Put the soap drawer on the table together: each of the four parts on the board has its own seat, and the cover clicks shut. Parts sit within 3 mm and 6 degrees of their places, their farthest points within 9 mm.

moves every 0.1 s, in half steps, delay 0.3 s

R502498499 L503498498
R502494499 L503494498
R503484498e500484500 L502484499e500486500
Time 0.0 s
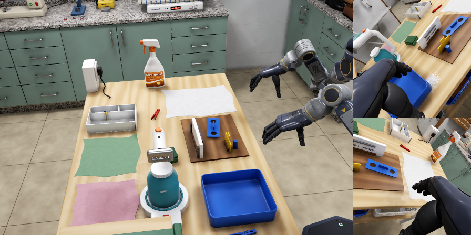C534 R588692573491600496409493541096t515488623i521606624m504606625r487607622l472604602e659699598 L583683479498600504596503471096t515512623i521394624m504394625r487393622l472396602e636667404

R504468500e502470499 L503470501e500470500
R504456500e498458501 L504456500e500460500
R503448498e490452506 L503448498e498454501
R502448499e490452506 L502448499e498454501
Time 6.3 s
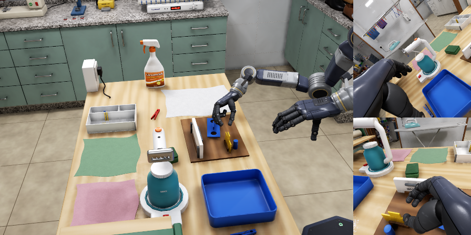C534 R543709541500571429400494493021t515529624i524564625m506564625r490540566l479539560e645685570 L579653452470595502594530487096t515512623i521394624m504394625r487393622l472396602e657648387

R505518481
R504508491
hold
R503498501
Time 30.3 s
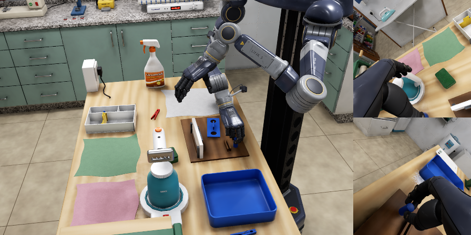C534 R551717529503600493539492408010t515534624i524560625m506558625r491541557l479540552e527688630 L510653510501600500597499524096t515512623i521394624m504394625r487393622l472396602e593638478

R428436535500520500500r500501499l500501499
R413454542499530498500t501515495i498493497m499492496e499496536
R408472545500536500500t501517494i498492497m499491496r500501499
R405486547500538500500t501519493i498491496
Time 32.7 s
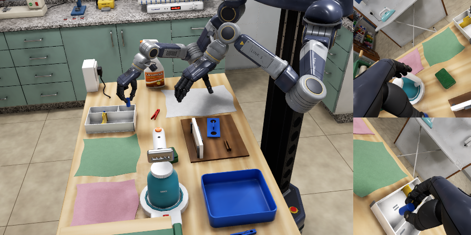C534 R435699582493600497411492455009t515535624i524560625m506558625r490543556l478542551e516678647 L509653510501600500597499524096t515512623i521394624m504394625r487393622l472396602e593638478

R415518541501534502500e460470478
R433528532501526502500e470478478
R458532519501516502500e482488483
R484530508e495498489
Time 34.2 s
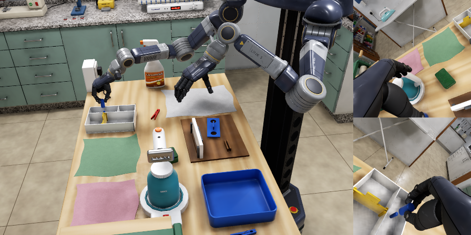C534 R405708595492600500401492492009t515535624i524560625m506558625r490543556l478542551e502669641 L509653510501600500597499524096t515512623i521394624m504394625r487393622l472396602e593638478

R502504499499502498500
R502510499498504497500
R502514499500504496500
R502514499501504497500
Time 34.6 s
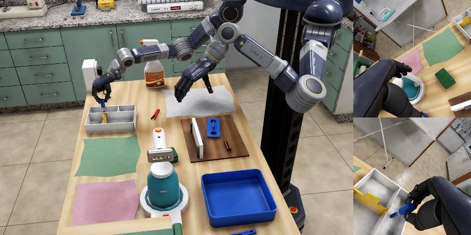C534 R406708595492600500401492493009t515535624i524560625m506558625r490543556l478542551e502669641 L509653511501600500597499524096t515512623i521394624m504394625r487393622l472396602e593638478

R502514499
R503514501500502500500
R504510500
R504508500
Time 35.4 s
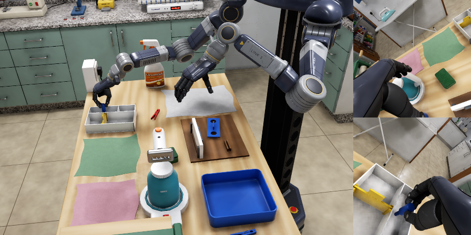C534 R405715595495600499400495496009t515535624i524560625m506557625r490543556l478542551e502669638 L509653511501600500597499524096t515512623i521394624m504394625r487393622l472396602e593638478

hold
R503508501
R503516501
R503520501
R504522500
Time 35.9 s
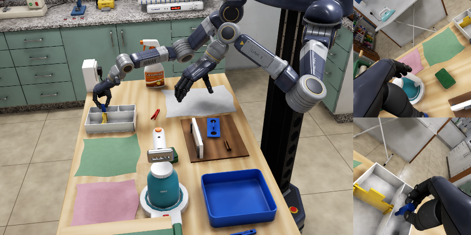C534 R405715595495600499400494496009t515535624i524560625m506557625r490543556l478542551e502669638 L509653510501600500597499524096t515512623i521394624m504394625r487393622l472396602e593638478

R504526500
R503526501
R503526501
R506526501
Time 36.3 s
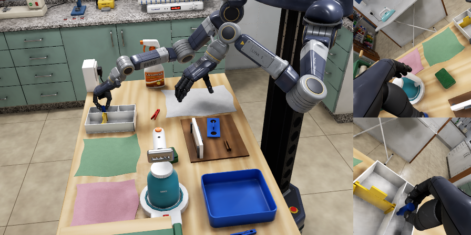C534 R405719595494600499400494496009t515535624i524560625m506557625r490543556l478542551e502670637 L510653510501600500597499524096t515512623i521394624m504394625r487393622l472396602e593638478

R506526501
R503524501
R503518501
hold
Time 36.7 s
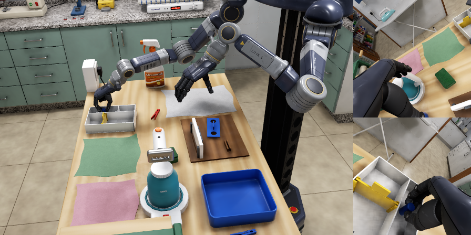C534 R405722595494600499400494496009t515535624i524560625m506557625r490543556l478542551e502670637 L510653510501600500597499524096t515512623i521394624m504394625r487393622l472396602e593638478

R504514500
hold
R504512500
R503506501
R503500501t501513496i498493498m500493497
R503498501t500505499i499498499m500498499
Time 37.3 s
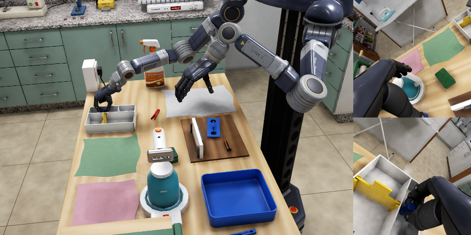C534 R405723595494600499400494496009t515535624i524559625m506557625r490543556l478542551e503670636 L510653510501600500597499524096t515512623i521394624m504394625r487393622l472396602e593638478

Rt500499500i500501500m500501500
Rt500498500i500502500m500502500
Rt500497500i500503500m500503500
Rt500496500i500504500m500504500
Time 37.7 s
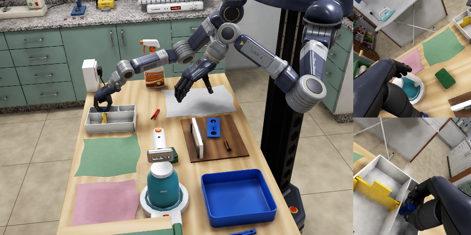C534 R405723595495600500400495496010t515534624i524560625m506557625r490543556l478542551e502670637 L509653510501600500597499524096t515512623i521394624m504394625r487393622l472396602e593638478

Rt500492500i500509500m500512500r500498503l500498504
Ri500507500m500509500r500499503l500499503
Rr500498506l501498506
Rl500500503
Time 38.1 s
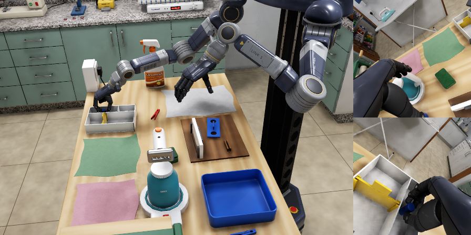C534 R405723595495600499400495496017t515530624i524563625m506561625r490543556l478542551e503670637 L509653510501600500597499524096t515512623i521394624m504394625r487393622l472396602e593638478

Rl500500503
Rr500500502l500500502
R502496499r500500502
Rr500500502
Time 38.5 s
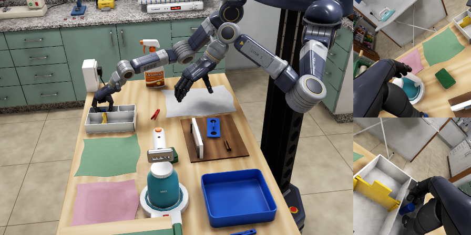C534 R405723595495600499400495496031t515524624i524570625m506570625r490541562l478540556e503670637 L509653510501600500597499524096t515512623i521394624m504394625r487393622l472396602e593638478

R503492501r500500502l501500501
R503478501500498500500i499500500
R504462500503494501500t500499500i499501500m500501500e493488511
R508446497504484502500l500499501
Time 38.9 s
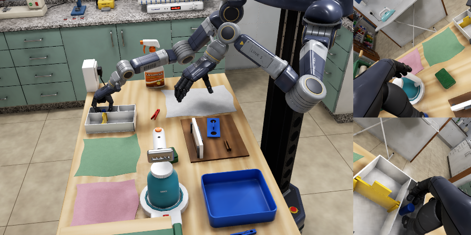C534 R405723595495600499400495496031t515524624i524570625m506570625r490541565l478540558e502670637 L509653510501600500597499524096t515512623i521394624m504394625r487393622l472396602e593638478

R512438497508474505500
R524442492510468505500
R534452491511464507500
R542462488510464508500
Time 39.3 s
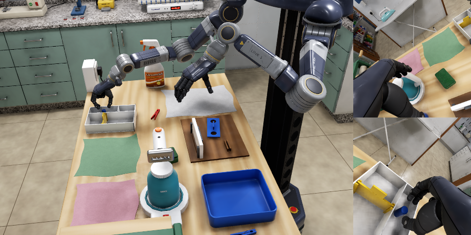C534 R406712594493600502401493485033t515523624i523571625m506571625r490541566l479539560e502669641 L509653511501600500597499524096t515512623i521394624m504394625r487393622l472396602e593638478

R548468487510464508500
R553474486508464509500
R553478486508464509500e524510527
R553484486508464509500e524510527
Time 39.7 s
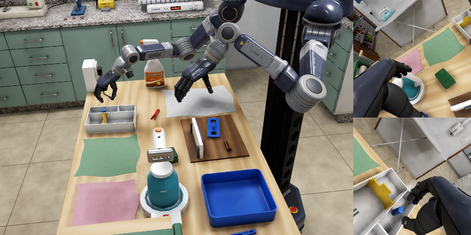C534 R413704592487599507408490461033t515523624i523571625m506571625r490541566l478539560e505670645 L509653511501600500597499524096t515512623i521394624m504394625r487393622l472396602e593638478

R554486485506462510500e526512524
R554490485505462511500e531514521
R554490485505464511500e531512521
R554492485505464511500
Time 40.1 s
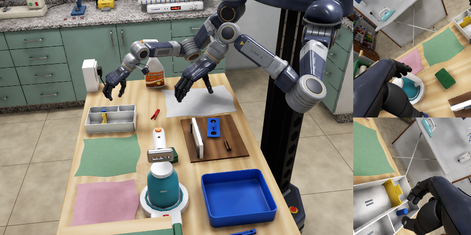C534 R425700589476597508426486434033t515523624i523571625m506571625r490541566l478539560e513674652 L509653510501600500597499524096t515512623i521394624m504394625r487393622l472396602e593638478

R555494487505464511500
R555494487503464512500
R555494487503464512500
R554496488503464512500
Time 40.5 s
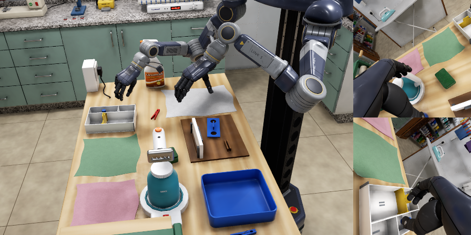C534 R436698586465594503448483416033t515523624i523571625m506571625r490541566l478539560e521677656 L509653510501600500597499524096t515512623i521394624m504394625r487393622l472396602e593638478

R554496488500462512500
R552496489500462512500e524500520
R552496489499464510500e522496520
R554496488498464508500e518496517
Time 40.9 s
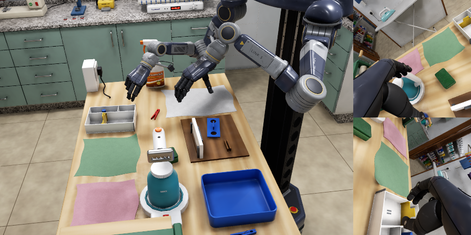C534 R447697582457590493475481405033t515523624i523571625m506571625r490541566l478539560e528680660 L509653510501600500597499524096t515512623i521394624m504394625r487393622l472396602e593638478

R555496487497462507500
R555498487499460503500
R555500487502460499500
R555502487502462496500
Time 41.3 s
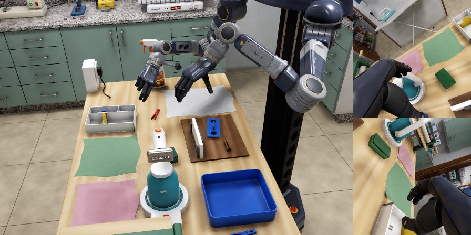C534 R457696579454587481500479402033t515523624i523571625m506571625r490541566l478539560e533679663 L509653510501600500597499524096t515512623i521394624m504394625r487393622l472396602e593638478

R554502485503462493500
R554502485506464491500
R554502485510464489500
R553502484510464489500
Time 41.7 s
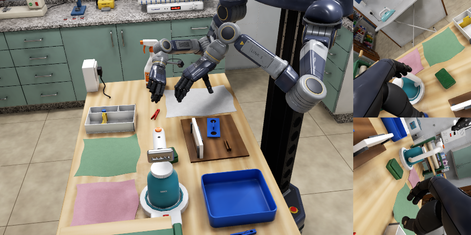C534 R469696576462587469528479406033t515523624i523571625m506571625r490541566l478539560e533678665 L509653510501600500597499524096t515512623i521394624m504394625r487393622l472396602e593638478

R553502484510464489500
R553504484511464491500e453476492
R553504484512464493500e450476488
R553502484512464493500e451478481
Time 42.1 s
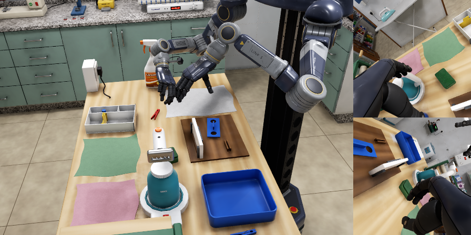C534 R483697572480592467554483418033t515523624i523571625m506571625r490541566l478539560e523673665 L509653510501600500597499524096t515512623i521394624m504394625r487393622l472396602e593638478

R555502482512464493500
R555504482513464494500
R555504482514464496500
R554502481512464497500
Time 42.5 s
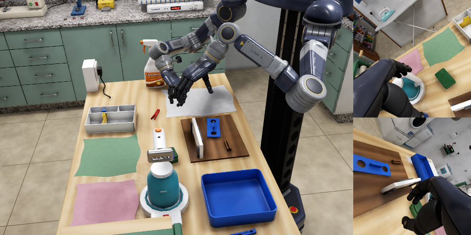C534 R493698569492595471572485432033t515523624i523571625m506571625r490541566l478539560e515669663 L509653510501600500597499524096t515512623i521394624m504394625r487393622l472396602e593638478

R549502484512468497500
R531500490509480499500
hold
hold
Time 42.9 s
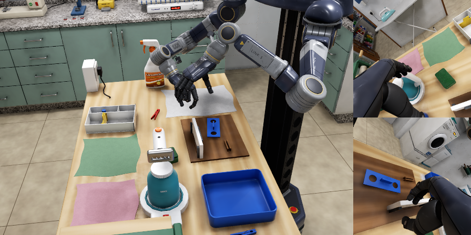C534 R506700565502598481589489455033t515523624i523571625m506571625r490541566l478539560e504665654 L509653510501600500597499524096t515512623i521394624m504394625r487393622l472396602e593638478

hold
hold
R503500501
hold
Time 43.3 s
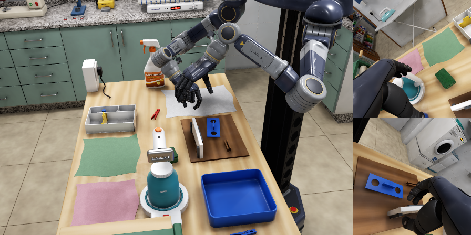C534 R507699564503598483590490458033t515523624i523571625m506571625r490541566l478539560e503664652 L509653510501600500597499524096t515512623i521394624m504394625r487393622l472396602e593638478

hold
R503500501
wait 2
R524500492504484500500
R547502485512468500500e462480453
R554502481514464501500
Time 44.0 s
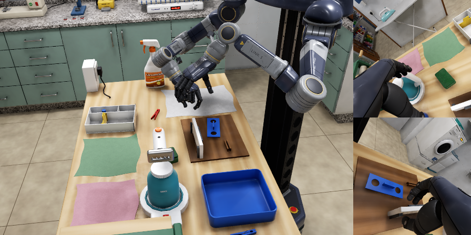C534 R507700564503598483590490457033t515523624i523571625m506571625r490541566l478539560e503665653 L509653510501600500597499524096t515512623i521394624m504394625r487393622l472396602e593638478

R554502481513464502500
R553502484512466504500
R548504487512470504500
R535504492508476502500
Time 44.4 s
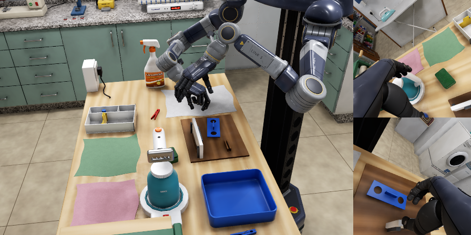C534 R516700561506599491597493477033t515523624i523571625m506571625r490541566l478539560e497662644 L509653510501600500597499524096t515512623i521394624m504394625r487393622l472396602e593638478

R522504494504486502500
R511502498501494502500
hold
hold
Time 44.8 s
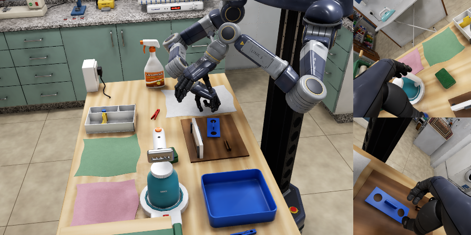C534 R525701559504600500600496498033t515523624i523571625m506571625r490541566l478539560e493659632 L510653510501600500597499524096t515512623i521394624m504394625r487393622l472396602e593638478

hold
B501500501
B507498507
B519496518
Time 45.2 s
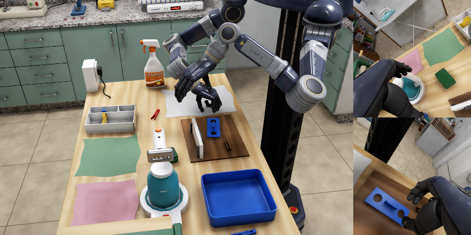C534 R526702559503600500600497499033t515523624i523571625m506571625r490541566l478539560e493659630 L509653510501600500597499524096t515512623i521394624m504394625r487393622l472396602e593638478

B531494530
B538493536
B538492536
B532493531
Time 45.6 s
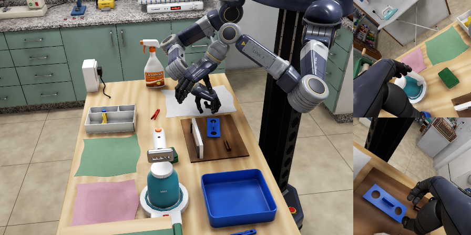C534 R523701554503600500600497503033t515523624i523571625m506571625r490541566l478539560e489659626 L509652505500600500596500527096t515512623i521394624m504394625r487393622l472396602e593638476

R508496505500500500500 B521496521
R514494510 B508499508
hold
hold
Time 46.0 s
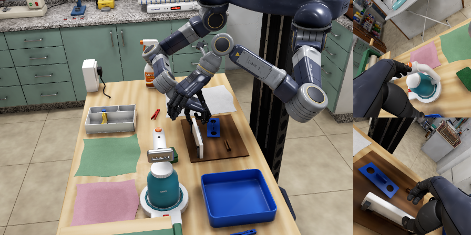C534 R512702537504600501599496513033t515523624i523571625m506571625r490541566l478539560e472659606 L503654486501600501593498537096t515512623i521394624m504394625r487393622l472396602e592638468

hold
hold
hold
hold
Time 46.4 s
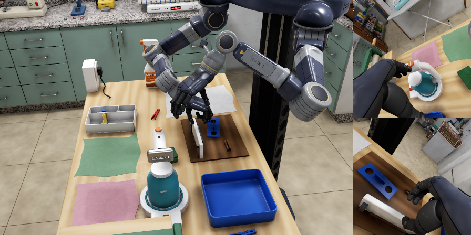C534 R515701538503600500599496513033t515523624i523571625m506571625r490541566l478539560e471659603 L506652488500600500593500537096t515512623i521394624m504394625r487393622l472396602e592638467

hold
hold
hold
R499520503
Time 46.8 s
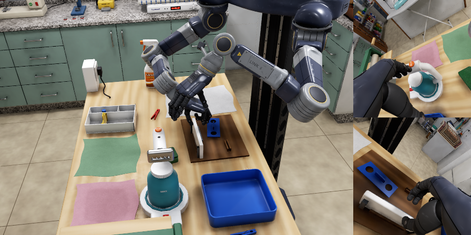C534 R513702536504600501599496513033t515523624i523571625m506571625r490541566l478539560e470659603 L504653486501600500593499537096t515512623i521394624m504394625r487393622l472396602e592638467

R495538503499500498500
R498542504
R502536503
R502528503500502500500
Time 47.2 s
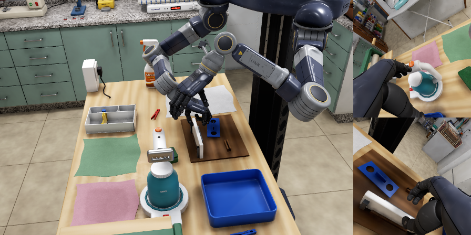C534 R513705537504600501599496513033t515523624i523571625m506571625r490541566l478539560e471660603 L504653487501600500593499537096t515512623i521394624m504394625r487393622l472396602e592638467

R501520502
R501512502
hold
hold
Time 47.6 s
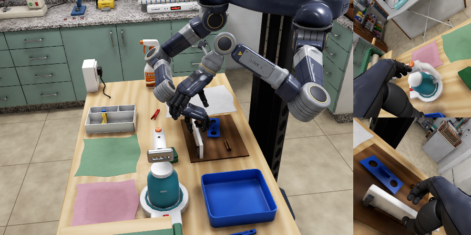C534 R513712537505600500599495512033t515523624i523571625m506571625r490541566l478539560e473663605 L504653487501600500593499537096t515512623i521394624m504394625r487393622l472396602e592638467

hold
Rt500505500i500496500m500495500
hold
Rt500505500m500495500
Rt500504500i500496500m500495500
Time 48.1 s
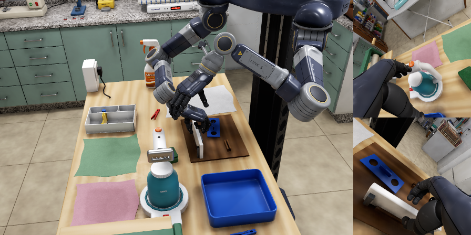C534 R513713537505600500599495512031t515524624i523570625m506570625r490541566l478539560e474664605 L504653487501600500593499537096t515512623i521394624m504394625r487393622l472396602e592638467

Rt500504500m500495500
Rt500504500i500496500m500495500
Rt500504500i500496500m500495500
Rt500504500i500496500m500495500
